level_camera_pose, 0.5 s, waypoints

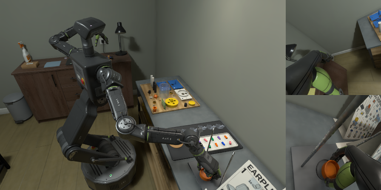R 295 766 466, 0 100 1, 85 0 -53, 50, tips 15 13 124, 24 77 125, 6 80 125, -10 43 56, -22 42 51. L -399 430 1555, 0 100 0, -80 0 -60, 96, tips 15 12 123, 21 -106 124, 4 -106 125, -13 -107 122, -28 -104 102. Base. Camera 815, -1 55 84, 100 3 0
R574692367500600501585500447050t500500500i500500500m500500500r500500500l500500500 L400607639500600500420500440096t500500500i500500500m500500500r500500500l500500500 B500500500

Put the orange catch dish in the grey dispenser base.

R576693368500600500585500447035t500512499i499494499m500494499r500499500l501500500
